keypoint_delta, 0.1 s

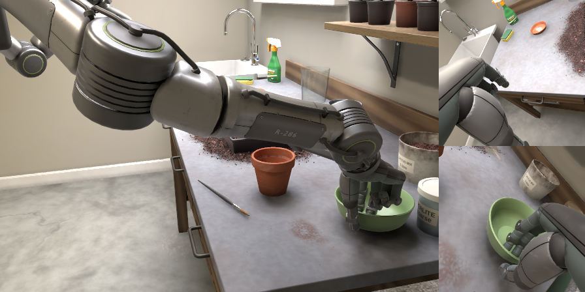R 251 408 652, 4 100 4, 66 -5 75, 19, tips 18 37 148, 28 74 149, 7 74 149, -12 48 79, -25 46 71. L -373 180 1567, 0 100 0, -66 0 -75, 83, tips 18 13 147, 18 -124 147, 7 -52 89, -11 -47 79, -25 -47 71. Camera 451, -1 36 93, 100 4 0

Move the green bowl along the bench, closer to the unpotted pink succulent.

R500500500505500506495500494t500504500i500495500m500495500r500500500l501500500 L500500500497500497503500503t500500500i501500500m500500500l501501500
